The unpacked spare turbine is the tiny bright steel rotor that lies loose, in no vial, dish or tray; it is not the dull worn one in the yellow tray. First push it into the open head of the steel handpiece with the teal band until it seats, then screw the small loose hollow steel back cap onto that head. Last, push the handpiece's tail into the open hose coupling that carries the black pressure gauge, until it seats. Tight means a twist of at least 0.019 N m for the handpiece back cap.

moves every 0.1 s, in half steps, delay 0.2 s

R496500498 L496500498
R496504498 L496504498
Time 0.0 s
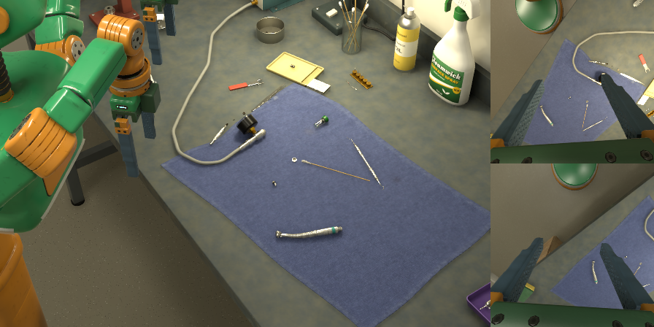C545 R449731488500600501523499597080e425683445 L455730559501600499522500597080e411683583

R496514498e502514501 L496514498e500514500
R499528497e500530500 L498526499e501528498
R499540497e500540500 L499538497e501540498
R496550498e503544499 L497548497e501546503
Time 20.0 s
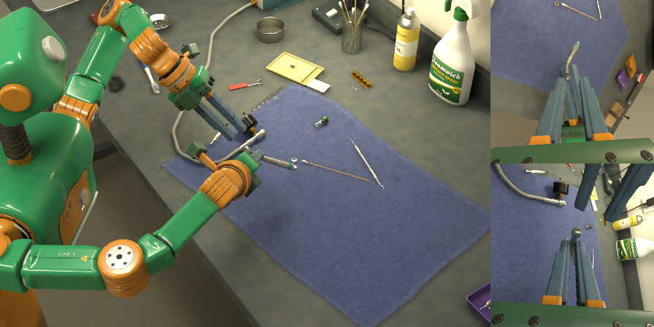C545 R496777531528550582561425525008e442753447 L489763535564575481576435502019e429735590

R487512500480484471500 L524516524472472507500
R487512500480484471500 L524516524474472508500
R488512501480482471500 L524514524474472508500
R488512501480482471500 L524516524474472508500
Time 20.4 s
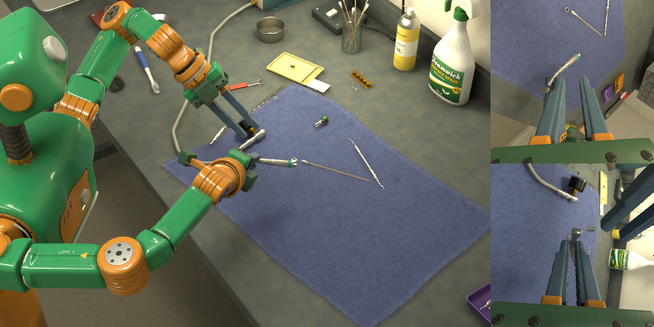C545 R494780532531555578540419542008e442751447 L495767541563575479577444531019e429741592

R487512500480482471500 L526516525474472508500
R487512500479482473500 L526516525474474508500
R487510500479480473500 L524514524476474509500
R489512499479480473500 L523514526475472511500
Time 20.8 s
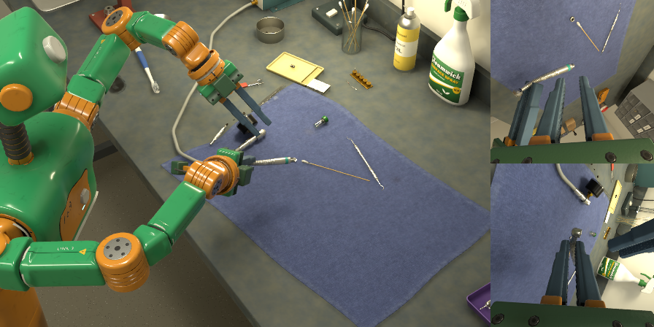C545 R493783532533560573516420558008e442749448 L501771547562574476571458556019e429745594

R489512499479480475500 L524516524473472510500
R487512500479480475500 L524516524473472510500
R487512500479480475500 L524516524475472511500
R488512501479480475500 L524516524476472509500
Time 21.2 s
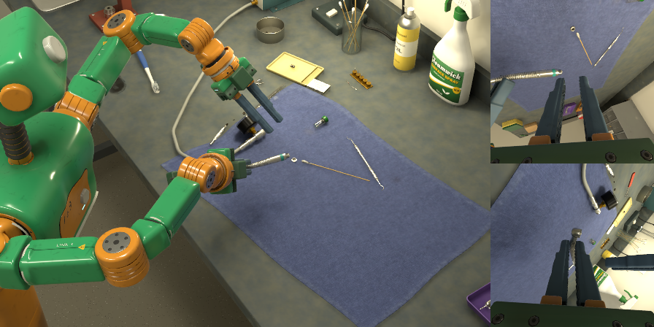C545 R491785533534565568491430571008e442747450 L507775552561574474561476576019e429746594

R488510501478478477500 L521518521476474509500
R487512500478478477500 L517524515481480509500
R487512499478478477500 L511528505489486506500
R487510500478478477500 L507532499
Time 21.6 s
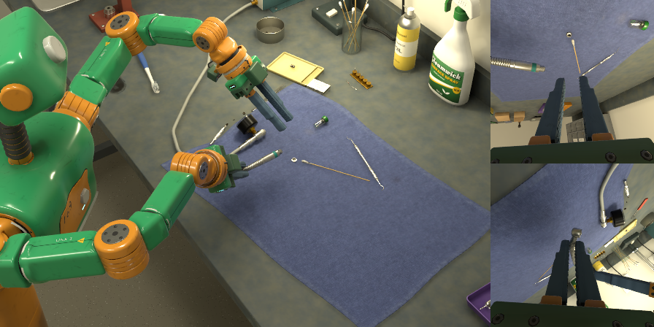C545 R489788533536569562468446578008e442745452 L513779558561574472546496589019e430746593

R487512500477478478500 L503538495498498499500
R489512499479478479500 L501542494
R488512501479476479500 L500544491
R488512501477476478500 L501546489e510514498
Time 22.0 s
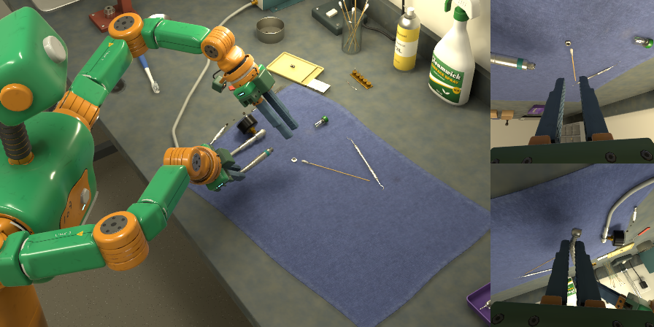C545 R487791534538573556448467579008e442744455 L515787558561574472542500591019e431748593

R489512499476476480500 L501544489e508508497
R487510499477476483500 L499534493e508504497
R489510499481478485500 L498514495
R491518500486484487500
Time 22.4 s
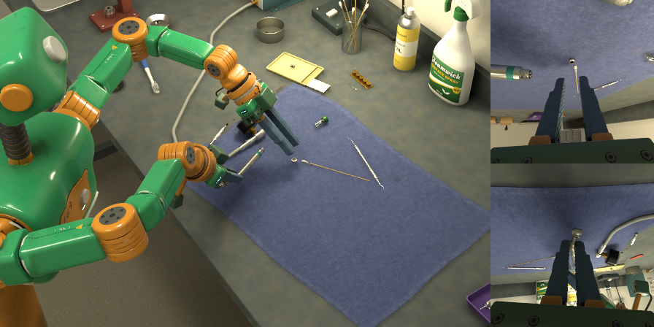C545 R485794534540577550431489572008e441742458 L516796556561574472542500591019e432750593

R494528499
R495526497498498499500
R495514497
hold
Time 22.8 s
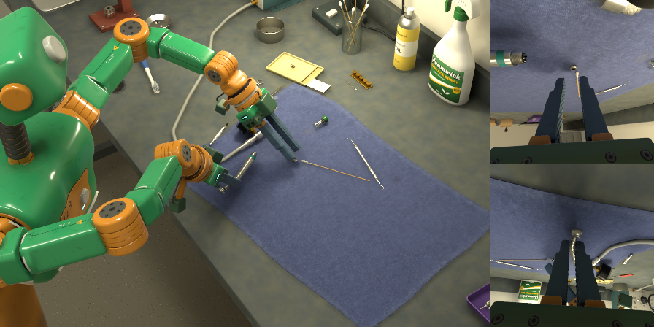C545 R484798535541578547424500565008e441743459 L516798556561574472542500591019e432750593

hold
hold
R498506499 L499510502
R499512497 L503520503500498500500
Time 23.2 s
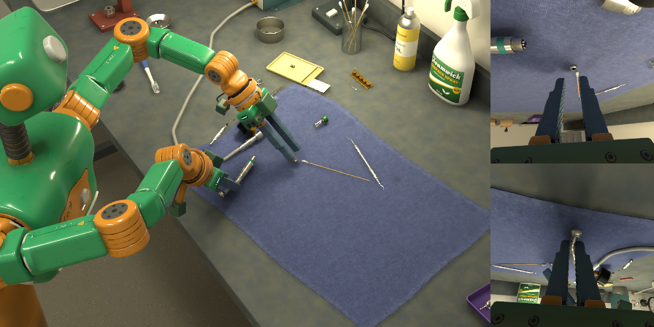C545 R484799534540578547424500565008e441744460 L516798556561574472542500591019e432750593

R499512497 L501520503
R496508498 L498514499500500500500
R496504498 L496508498
R496502498501500498512
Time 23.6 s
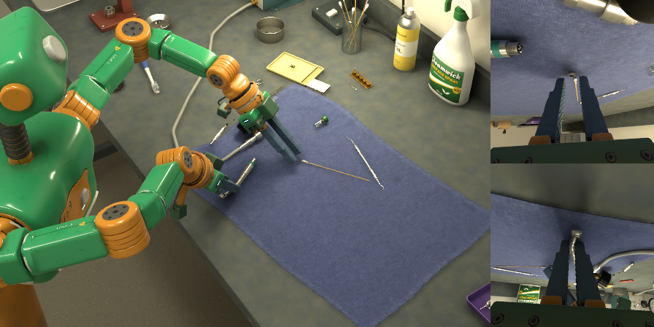C545 R484802534540578547424500565008e442745460 L517801557561574472542500591019e433750593

hold
R497498497500500500500
R497498497
hold
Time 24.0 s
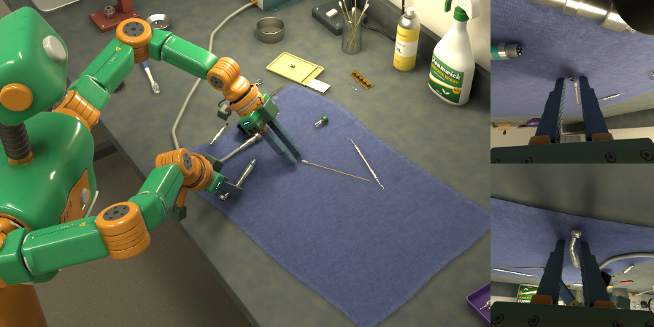C545 R484802534541578547424500565020e442745460 L517802557561574472542500591019e433750593

hold
hold
hold
hold
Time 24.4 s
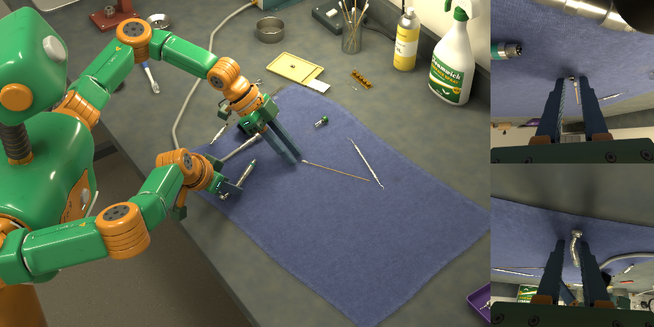C545 R484802534540578547424500565020e442745460 L517802557561574472542500591019e433750593

L497500497500500500489
hold
hold
hold
hold
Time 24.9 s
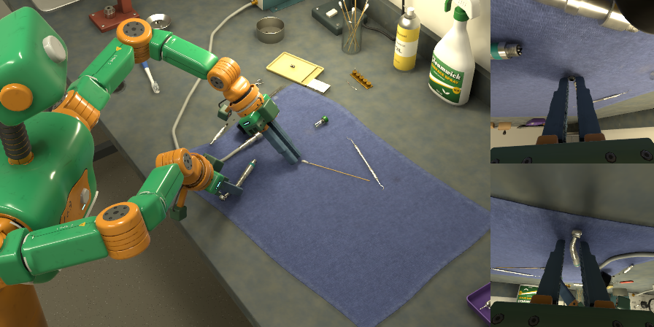C545 R484802534540578547424500565020e442745460 L517802556561574472542500591009e433750593

hold
R495490496 L498484499
R494480495 L498468499
R492474494 L496460498
R493474492503500499500 L496464498497494503500
R494474493505500498500 L496478498474468512500
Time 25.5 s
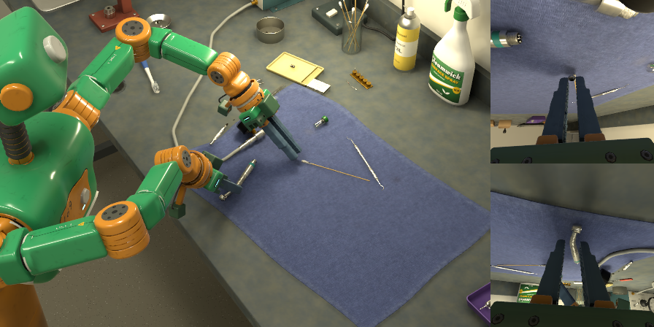C545 R483798534540578547424500565020e441743459 L517797556561574472542500591009e433749593

R495476496507498499500 L497492497452440522500
R495476497510498498500 L497498497442428526500
R495474497512498497500 L496498498441424528500
R495472497515498496500 L496498498438424529500
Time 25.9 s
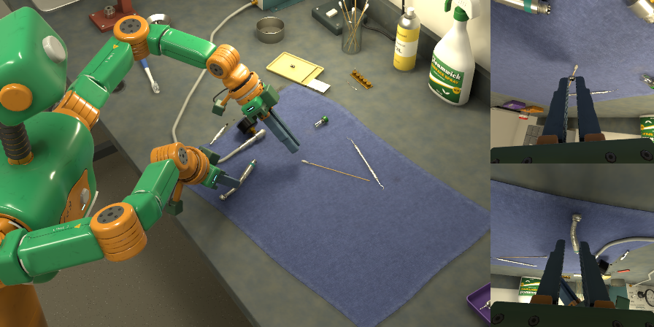C545 R483793533541574553424497564020e441741455 L517794556561574472498537593009e433748593

R496472498518496495500 L496498498438424529500
R496472500520496496500 L496500498438424529500
R496472500520496496500 L496500498444430527500
R496472500520496496500 L491494496458460516500
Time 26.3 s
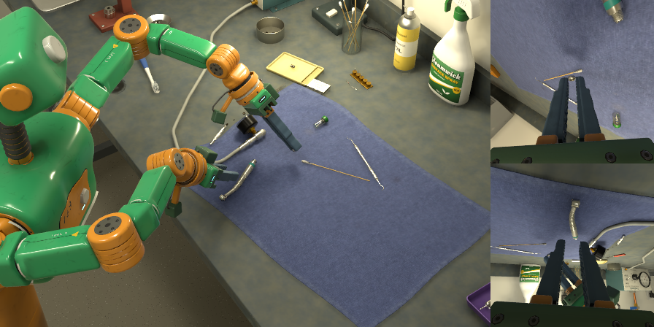C545 R483787533542567561422492562020e441741449 L517794556560575472450563559009e433748593

R496472500520496496500e496506474 L483486490474492504500
R496470500521496497500e496506476 L474478486478510496500
R496470500521496497500 L468472483475518493500
R494470499520496496500 L464470481473520492500
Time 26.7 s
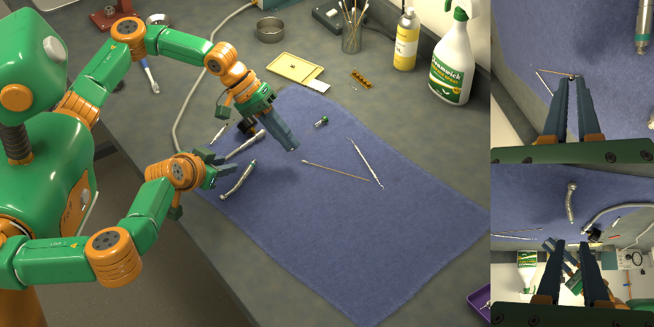C545 R482781533542556572420486558020e440743443 L514792555560571462438571534009e429752595

R495470497520496494500 L463468481471522491500
R496470498522494495500 L463466481471522491500
R496470498520494496500 L463466481471522491500
R496470498520496496500 L460468482471522491500e481522502
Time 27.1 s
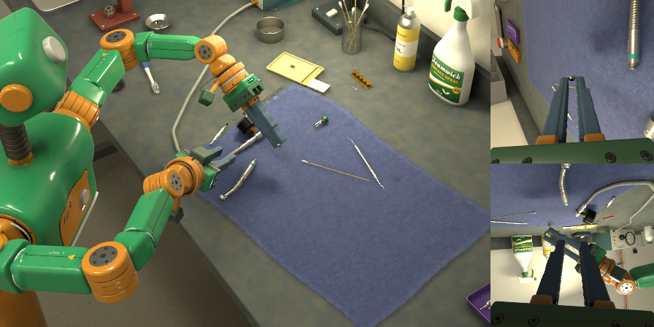C545 R482775533541543580417480553020e439746438 L507785551557556440448581527009e423761597

R494472499520496496500 L460468482471522491500
R494474499519496498500 L459466483470520493500
R496476500517496497500 L459466483470522493500
R497478501515496496500 L459466483471522491500
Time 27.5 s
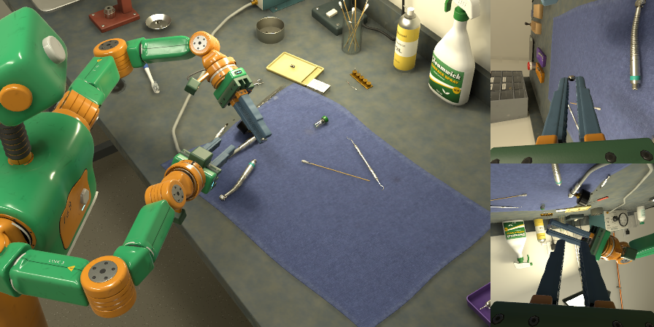C545 R481769533539530587415475547020e438749434 L499778548549538422456589515009e419766597

R499484502512498497500 L461464484471522491500
R500488504508498497500 L460464486471520491500
R499492506505498498500 L462468487471520491500e502532490
R500498509 L467474489477516494500e505530489
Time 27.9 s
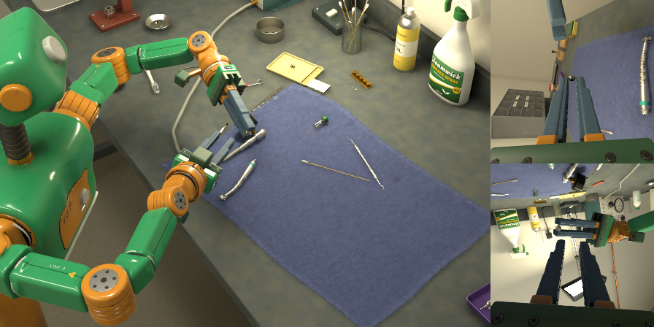C545 R482765534538522590414474543020e438752434 L491771545538517409464593502009e418771596

R501500512502500501500 L476480491485512495500e506520492
R502502514 L485490495492508498500
R502502514 L493496497
R501502507
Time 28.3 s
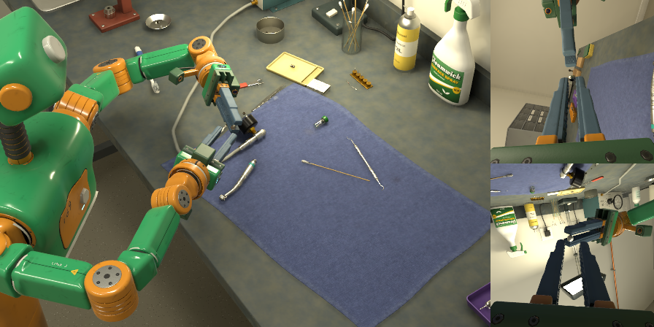C545 R483765537537520590413473542020e440752436 L486767544530503405467594493009e418776595

R497500501
hold
hold
hold
hold
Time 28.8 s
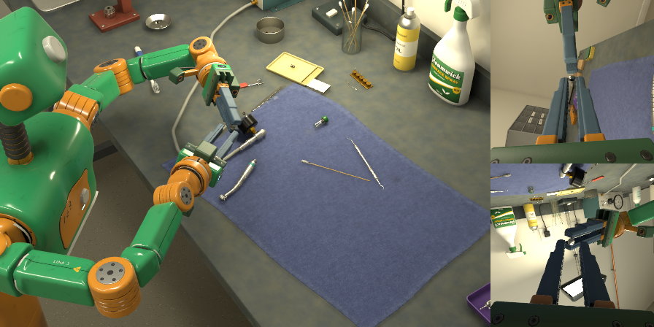C545 R483765538538520590414473542020e440752437 L486767544529503404467594493009e419775595

R496502505498504499500
R500502509498510499500
R504500511498514499500
R505500509497514501500
R504498506498510499500
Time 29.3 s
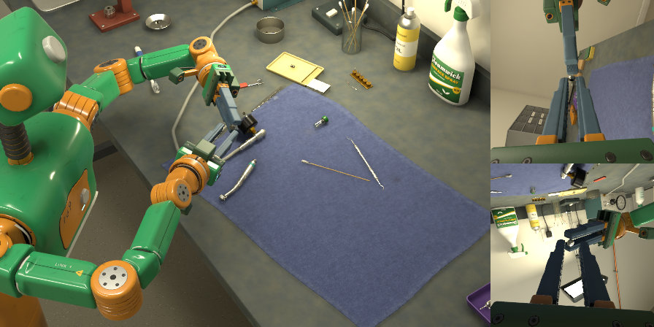C545 R484766539542522588416473546020e441758440 L486767544529503404467594493009e419775595

R500500504
R500500504500502500500
R500502504
R499500502
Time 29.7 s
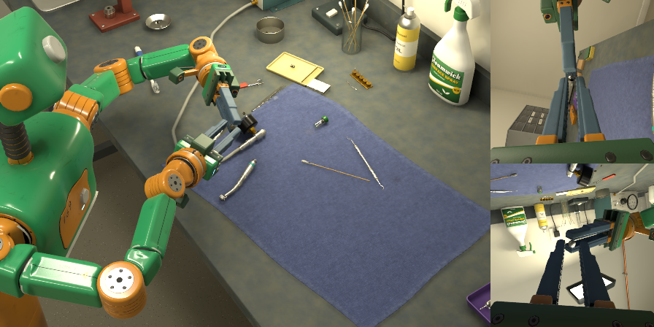C545 R485766541547523585418474552020e441760442 L486767544529503404467594493009e419775595

R498500499
hold
hold
hold
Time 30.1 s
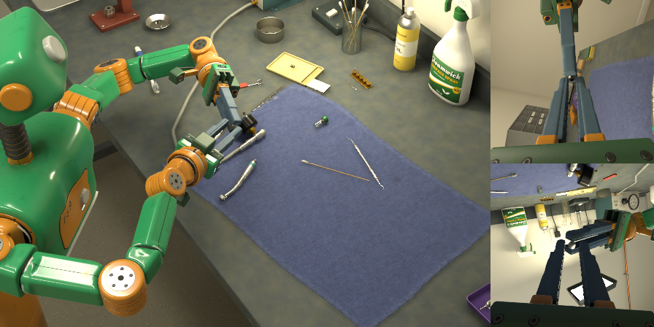C545 R485766542547523585419474552020e442760443 L486767544529503404467594493009e419775595

R496502498
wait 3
R498498499500500500489
hold
R496500498
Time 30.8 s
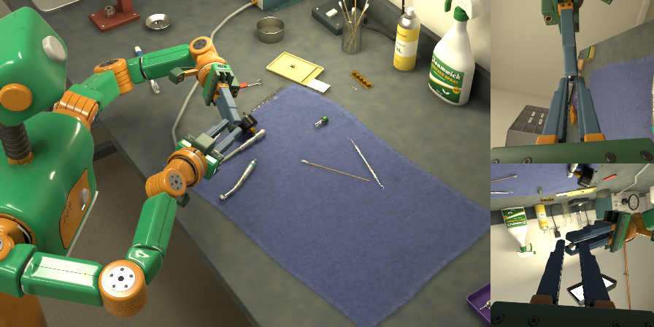C545 R485766542547523585419474552011e442761443 L486767544529503404467594493009e419775595

hold
hold
R496500498500500500497
hold
hold
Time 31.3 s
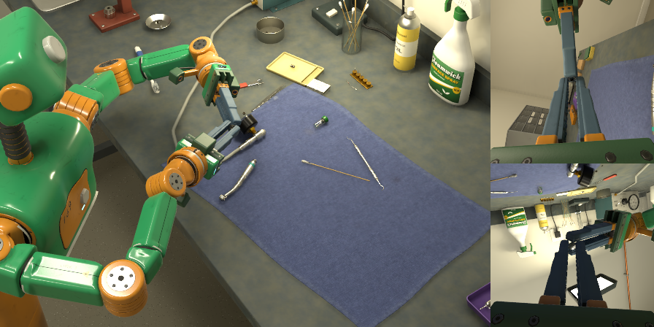C545 R485766542547523585419474552010e442761443 L486767544529503404467594493009e419775595

L496498498500500500512
hold
hold
hold
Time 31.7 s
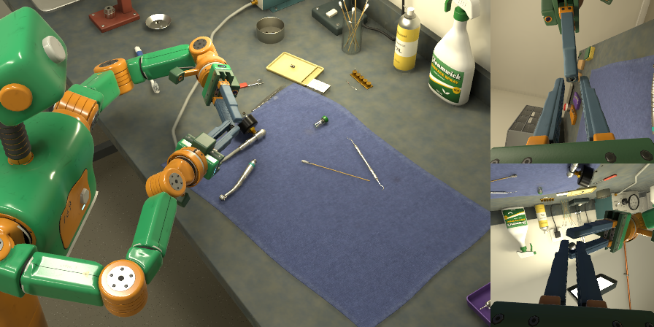C545 R485767542547523585419474552009e442761443 L486767544529503404467594493021e419775595

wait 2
R489494482 L491500516
R482490467 L486500531502500501500e500512496
R486492463500506504500 L486504525508502506500e509508495
R494496466500514509500 L491510509514504513500e515492500
R503500469500522515500 L495520496522506519500
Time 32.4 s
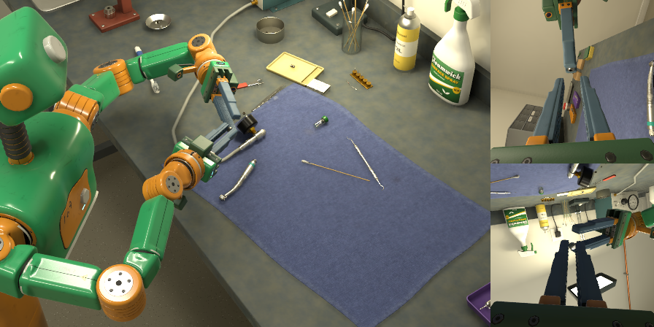C545 R483765537548524584420473554009e440760438 L484767548529506404465594495021e419777594

R509502467501526518500 L497524488527506523500
R511502467502530519500 L498524486529506524500
R511502466502532519500 L496524485529506524500
R510502465502532519500 L496524485530504525500
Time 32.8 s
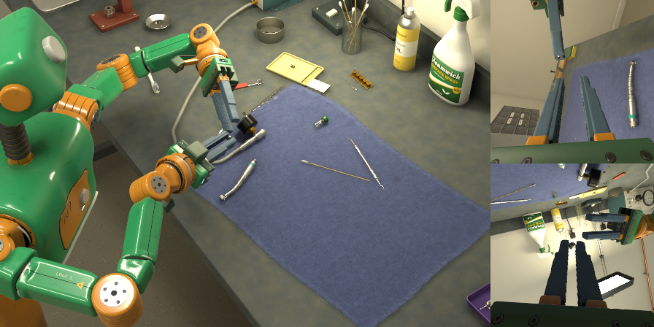C545 R485766530560530574435463567009e440762437 L484772547522527406451586513021e422769596

R510502465503530517500 L497524488530504525500
R510502465505532518500 L497524488530502525500
R510500465506532516500 L497524488529502522500
R510502465505532513500 L495522487529500522500
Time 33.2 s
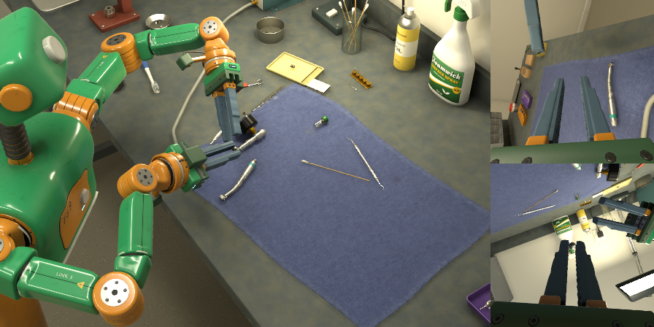C545 R487766523570536562455455577009e440761439 L484777544513547413438572531021e427754596

R509502467503530512500 L496522489532500521500
R505500474504524511500 L496522489532500521500e533452471
R503500479504518506500 L496522489532498521500e536464470
R501500489501510503500 L496522489533498520500e535470468
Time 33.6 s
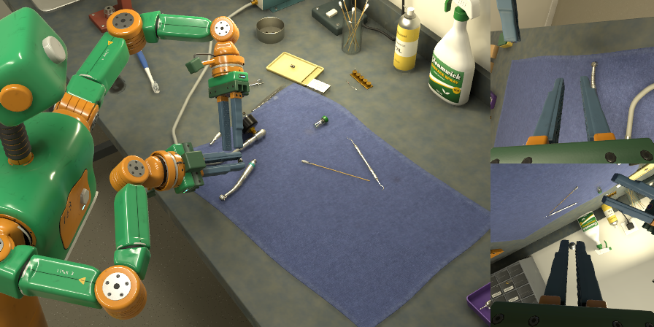C545 R489767516578542546478449583009e441759441 L484782542502568426428552546021e433741591

L498520490533498520500e535470463
L497520492534496518500e535476461
L497518492532496517500e534478459
L497518492532496517500e536482455
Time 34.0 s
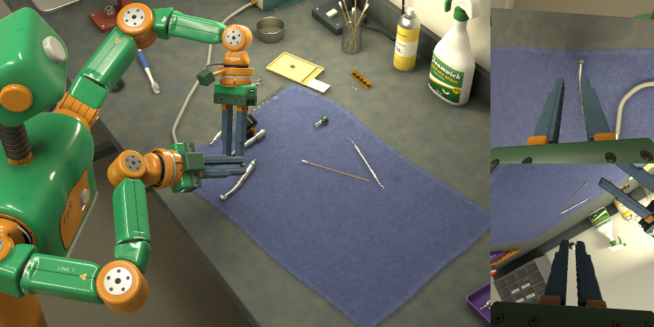C545 R490767515580543542484448584009e442759442 L484786540491583445421528554021e440734583

L497518492533496515500e536488455
L497524492526498510500e529498465
L496528494516498508500e520510481
R496500498 L496536498e513518495
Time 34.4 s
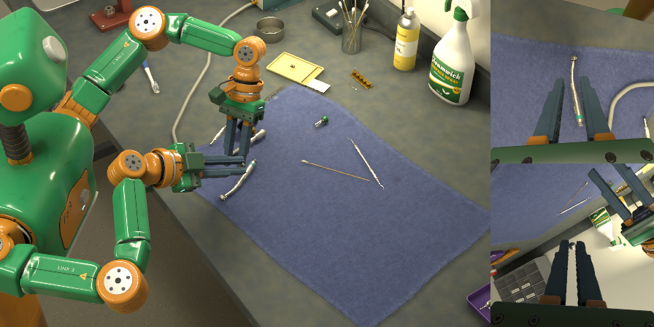C545 R490767515580543542484448584009e442759442 L484791538482592466417504556021e447732574

L497538501e509520504
L497524501
L496508498501500498500
hold
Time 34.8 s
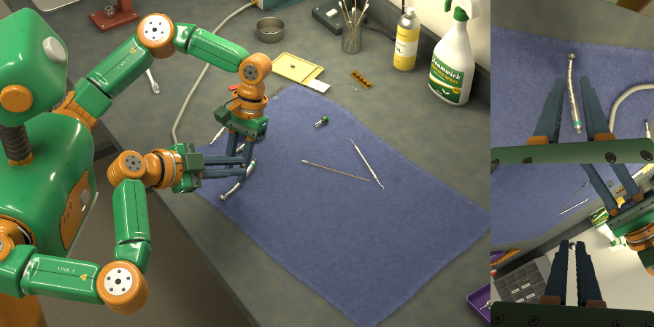C545 R490767515580543542484448584009e442759442 L484798538479593470417499556021e449735574

hold
L502508496
L504518495498498499500
L503520495
